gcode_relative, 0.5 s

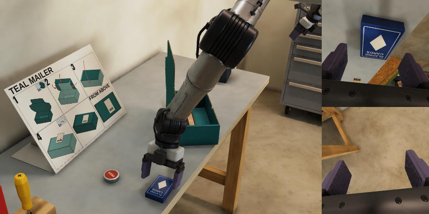R 102 -585 151, 47 -14 -87, -27 -96 1, 94. L 211 599 48, -2 34 -94, -100 -6 0, 88. Base. Camera -205 1327 778, 43 -75 -50, -86 -50 1

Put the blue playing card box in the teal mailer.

T2 G91 G1 X-1.0 Y1.3 Z-14.7
